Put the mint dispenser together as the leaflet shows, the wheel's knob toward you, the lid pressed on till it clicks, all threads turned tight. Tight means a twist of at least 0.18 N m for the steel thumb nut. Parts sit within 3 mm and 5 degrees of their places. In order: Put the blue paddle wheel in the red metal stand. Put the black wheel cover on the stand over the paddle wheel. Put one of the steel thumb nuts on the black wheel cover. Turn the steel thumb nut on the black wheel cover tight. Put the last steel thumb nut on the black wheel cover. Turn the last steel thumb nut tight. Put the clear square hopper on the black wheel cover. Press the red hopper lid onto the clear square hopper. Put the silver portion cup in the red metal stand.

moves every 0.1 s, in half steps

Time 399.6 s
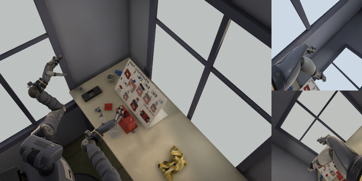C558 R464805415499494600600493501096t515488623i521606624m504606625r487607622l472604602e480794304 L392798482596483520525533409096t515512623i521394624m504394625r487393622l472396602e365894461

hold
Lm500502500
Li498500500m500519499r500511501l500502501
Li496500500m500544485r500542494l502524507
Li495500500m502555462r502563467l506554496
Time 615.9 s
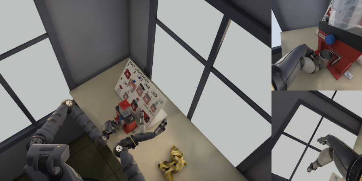C558 R520784391532477592595501468096t515488623i521606624m504606625r487607622l472604602e514805286 L466916441556577531536510407009t516471624i516437626m506457574r490460566l479461560e389865452

L511498509t499499500i499499500m500499500r499500500l501500500
Lr500500501
Lt500502501i499495501m500500501r500500501l500500501
hold
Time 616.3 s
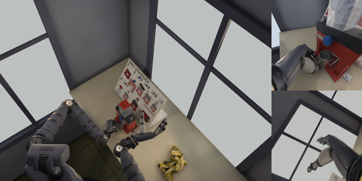C558 R520784391532477592595501468096t515488623i521606624m504606625r487607622l472604602e514805286 L467916442556577531536510407008t515470624i515437625m506456575r490460566l479461560e390865451

L500500502t500502500i500498500
L509500509
L518498519
L524498522
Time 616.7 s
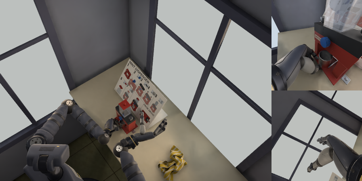C558 R520784391532477592595501468096t515488623i521606624m504606625r487607622l472604602e514805286 L470916445556577531536511407011t515471624i515436625m506456575r490460566l478461560e390865451

L526500520
L521500514e508492499
L513498509
L506498505
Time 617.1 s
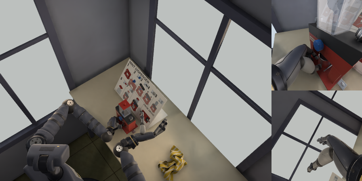C558 R520784391532477592595501468096t515488623i521606624m504606625r487607622l472604602e514805286 L473916448556577531536511407011t515472624i515436625m506456575r490460566l478461560e392863451

hold
hold
hold
L483498487
L466494475t500503500i499496500
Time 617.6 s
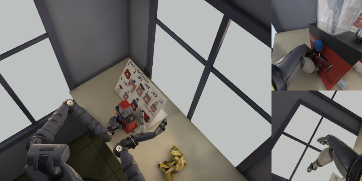C558 R520784391532477592595501468096t515488623i521606624m504606625r487607622l472604602e514805286 L472916447556577531536510407011t515472624i515436625m506456575r490460566l478461560e391864451

L464490473
L468486477t501503500i500496500e492492505
L476484482t500504500i500496500
L483484487i500496500
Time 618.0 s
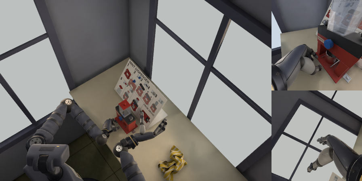C558 R520784391532477592595501468096t515488623i521606624m504606625r487607622l472604602e514805286 L465913442556577531536510407017t515475624i515431625m506456575r490460566l478461560e389863452

L485486489t500505500i500495500
L485484489
L485484489t500506500i500495500
L487484491t500504500
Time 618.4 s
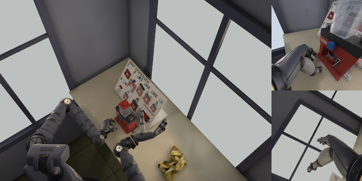C558 R520784391532477592595501468096t515488623i521606624m504606625r487607622l472604602e514805286 L462910439556577531536510407024t515480624i515426625m506456574r490460566l478461560e387862453

L487486489t500506500i500495500
L487486489t500503500
L485484489t500506500i500494500
L485484491t500503500i500497500
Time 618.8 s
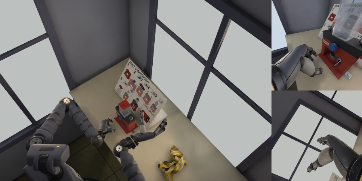C558 R520784391532477592595501468096t515488623i521606624m504606625r487607622l472604602e514805286 L459906437556577531536510407033t515486624i515420625m506456574r490460566l478461560e386861453

L487484489t501506500i500494500e502486502
L487486491e502484502
L491492493t500503500e500490502
hold
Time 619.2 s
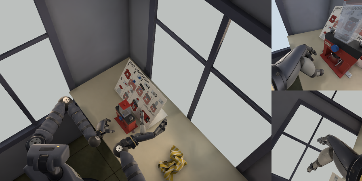C558 R520784391532477592595501468096t515488623i521606624m504606625r487607622l472604602e514805286 L456904435556577531536510407041t515491624i515415625m506456574r490460566l478461560e386859454

hold
hold
hold
hold
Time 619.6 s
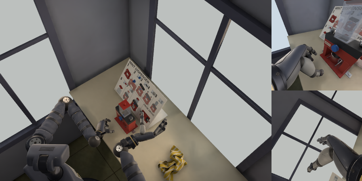C558 R520784391532477592595501468096t515488623i521606624m504606625r487607622l472604602e514805286 L456904435556577531536510407041t515492624i515414625m506456574r490460566l478461560e386859454

hold
hold
hold
hold
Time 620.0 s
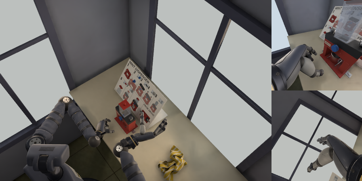C558 R520784391532477592595501468096t515488623i521606624m504606625r487607622l472604602e514805286 L456904435556577531536510407041t515492624i515414625m506456574r490460566l478461560e387859454

done
